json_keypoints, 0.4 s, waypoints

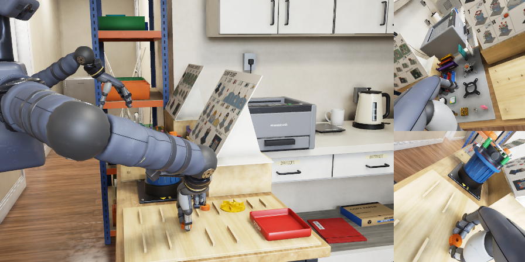R 398 -358 24, 2 4 -100, 36 93 4, 19, tips 16 30 125, 24 65 125, 6 64 125, -11 43 56, -22 42 51. L 471 305 240, 0 0 -100, -100 0 0, 96, tips 15 12 123, 21 -106 124, 4 -106 125, -13 -107 122, -28 -104 102. Base. Camera -62 -1149 446, 52 83 -20, 85 -53 -1
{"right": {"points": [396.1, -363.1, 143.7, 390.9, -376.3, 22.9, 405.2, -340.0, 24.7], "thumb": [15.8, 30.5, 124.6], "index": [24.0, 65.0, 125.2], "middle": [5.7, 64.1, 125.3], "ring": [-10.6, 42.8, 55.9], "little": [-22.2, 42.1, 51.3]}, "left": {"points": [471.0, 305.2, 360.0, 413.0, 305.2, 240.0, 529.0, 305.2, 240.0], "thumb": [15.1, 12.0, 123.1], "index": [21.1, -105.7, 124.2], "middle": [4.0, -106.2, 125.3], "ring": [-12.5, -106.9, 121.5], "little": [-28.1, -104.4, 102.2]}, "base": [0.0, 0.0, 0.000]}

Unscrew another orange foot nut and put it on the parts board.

{"right": {"points": [395.6, -363.4, 173.4, 388.4, -381.0, 52.4, 407.0, -335.6, 54.7], "thumb": [15.8, 24.8, 124.7], "index": [23.9, 70.2, 125.3], "middle": [6.6, 69.5, 125.4], "ring": [-10.8, 43.0, 55.9], "little": [-21.8, 42.2, 51.2]}, "left": {"points": [471.5, 304.8, 360.0, 413.4, 304.8, 240.1, 529.4, 304.8, 240.0]}, "base": [0.0, 0.1, 0.000]}
